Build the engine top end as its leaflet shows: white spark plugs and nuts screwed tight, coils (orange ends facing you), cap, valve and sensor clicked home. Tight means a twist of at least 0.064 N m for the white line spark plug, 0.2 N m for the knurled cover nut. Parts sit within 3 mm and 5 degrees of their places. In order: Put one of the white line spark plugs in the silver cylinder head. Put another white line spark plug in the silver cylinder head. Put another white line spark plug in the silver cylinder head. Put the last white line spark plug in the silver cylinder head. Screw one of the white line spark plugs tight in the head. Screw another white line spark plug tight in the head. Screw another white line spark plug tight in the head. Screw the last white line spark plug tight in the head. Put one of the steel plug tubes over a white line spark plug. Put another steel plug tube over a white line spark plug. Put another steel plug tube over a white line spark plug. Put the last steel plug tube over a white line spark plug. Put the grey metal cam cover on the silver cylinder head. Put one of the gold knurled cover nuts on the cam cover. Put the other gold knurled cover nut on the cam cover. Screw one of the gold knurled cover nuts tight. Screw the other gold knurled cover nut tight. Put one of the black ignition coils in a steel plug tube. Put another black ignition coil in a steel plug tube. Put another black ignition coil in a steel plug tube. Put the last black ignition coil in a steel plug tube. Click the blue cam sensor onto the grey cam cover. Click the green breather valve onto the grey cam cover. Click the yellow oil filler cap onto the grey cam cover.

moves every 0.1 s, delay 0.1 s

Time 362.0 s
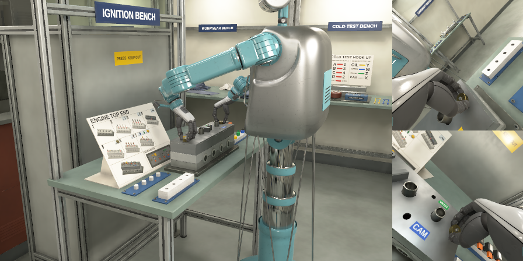C514 R533605708500600499413500549016t513530624i524559624m506564625e612552743 L490605628500600500418500557017t522471624i523439625m506441624e487537580

R501500504501510500500e494503498 L499500498500510500500
R501500505501508500500e496501499 L498500498500509500500t488475490
Rt509525491m499486494 L498500498
L499500498499502501500
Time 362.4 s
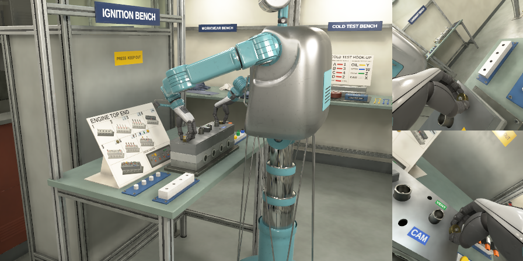C514 R533605708499600499418500558016t512530624i524558624m506565625e611554742 L490605628501600501424500566018t520471624i523438626m506440624e487537582

hold
hold
R502500504501505499500t510525491 L498500497499505500500
R502500505500509499500 L497500497499509500500
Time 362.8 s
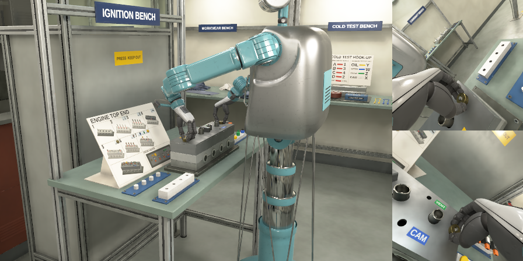C514 R533605708499600500419500559016t513530624i525559625m505564625e611554742 L490605628501600500425500566017t513471624i523438625m506441624e487537582

R502500505500510499500i497490496 L496500496499510501500
R503500505501509499500 L496500495500510501500
R502500504501507499500i496488496 Lt498476491m500507497
L496500496499503501500
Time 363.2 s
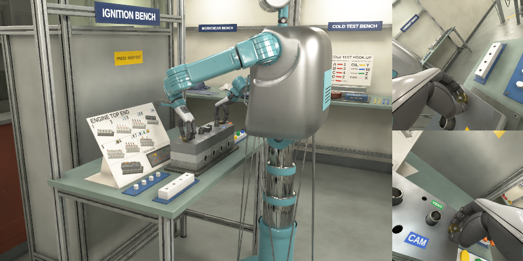C514 R534605709499600499427500568016t514531624i525561625m505562624e609556740 L490605628501600501434500575017t513471624i523437626m505441624e487537583

Ri496487495m501489495
hold
Le498495500
L496500496499505501500
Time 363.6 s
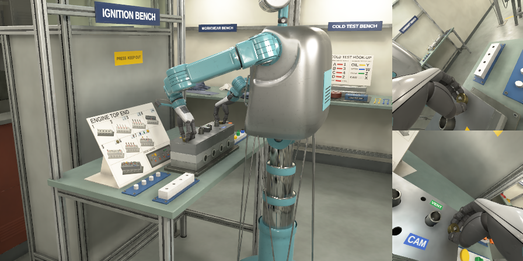C514 R534605709499600499428500569016t514531624i525561625m506562624e609557739 L490605628501600501435500576017t513471624i524438625m504440624e487536583

L495500495499509501500e497492503
L495500495499510501500e497491503
L494500495499509501500e498492502
L494500495499506501500
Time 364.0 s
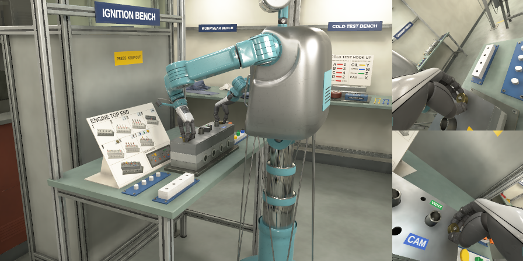C514 R534605709499600499428500569016t514531624i526562625m506562624e609557739 L490605628502600501443500582017t514471624i523438625m504440624e486534585

Rt510525491 L494500495499503502500
hold
hold
L494500495499505502500
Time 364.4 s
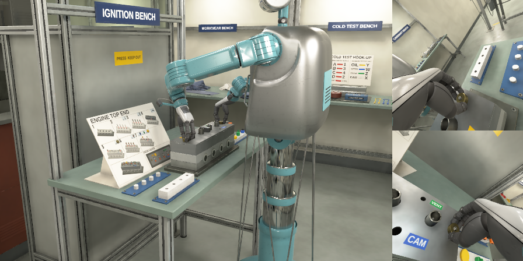C514 R534605709499600499428500569016t514531624i526562625m506563624e609557739 L490605628502600501445500584017t514471624i523438625m504440624e486533586

L494500495499509502500
L494500495499511502500
L493500495499511501500t503475491i498515495m502509495
L493500496499511501500e499494503
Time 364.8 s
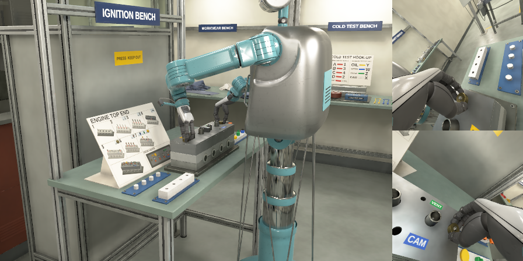C514 R534605709499600499428500569016t514531624i526562625m506563624e609557739 L490605628502600501455500589017t516471624i523438625m504441624e486533586

Rt510525490i495485494 L493500496499510502500e498491504
hold
L491499495499503502500
hold
